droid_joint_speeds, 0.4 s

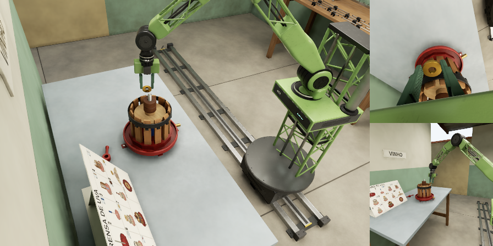R joints 10 41 90 10 47 -98, 926 -114 995, 5 12 -99, -99 15 -3, 40. Torso joints 638. Base. Camera 1133 937 1819, -26 -66 -70, -95 31 7

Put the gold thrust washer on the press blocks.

[-0.20, -0.14, -0.20, -0.02, 0.30, 0.19, 0.72, 0.000, 0.000, 0.000, 0.000]
